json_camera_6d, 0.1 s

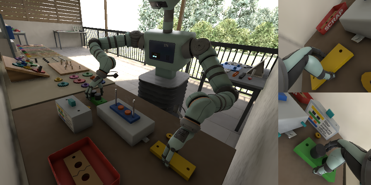R -251 20 760, -7 89 45, -70 27 -66, 65, tips 12 0 104, 20 77 105, 6 78 105. L 111 222 453, -7 90 44, 69 -27 67, 49, tips 13 -8 105, 20 -69 105, 5 -70 105. Base. Camera 1185, 7 -89 -44
{"right": {"position": [-0.251, 0.020, 0.760], "rotation": [0.711, 0.361, -0.603, -0.699, 0.272, -0.661], "gripper": 0.065, "thumb": [0.012, 0.000, 0.104], "index": [0.020, 0.077, 0.105], "middle": [0.006, 0.078, 0.105]}, "left": {"position": [0.111, 0.222, 0.453], "rotation": [-0.723, -0.352, 0.595, 0.687, -0.273, 0.673], "gripper": 0.049, "thumb": [0.013, -0.008, 0.105], "index": [0.020, -0.069, 0.105], "middle": [0.005, -0.070, 0.105]}, "base": [0.000, 0.000, 0.000]}

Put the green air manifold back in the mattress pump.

{"right": {"position": [-0.251, 0.031, 0.766], "rotation": [0.712, 0.359, -0.604, -0.699, 0.271, -0.662], "gripper": 0.055, "thumb": [0.012, 0.006, 0.104], "index": [0.020, 0.070, 0.105], "middle": [0.006, 0.073, 0.105]}, "left": {"position": [0.111, 0.222, 0.453], "rotation": [-0.723, -0.353, 0.595, 0.687, -0.273, 0.673], "gripper": 0.034, "thumb": [0.014, -0.025, 0.103], "index": [0.020, -0.060, 0.104], "middle": [0.006, -0.061, 0.103]}, "base": [0.000, 0.000, 0.000]}
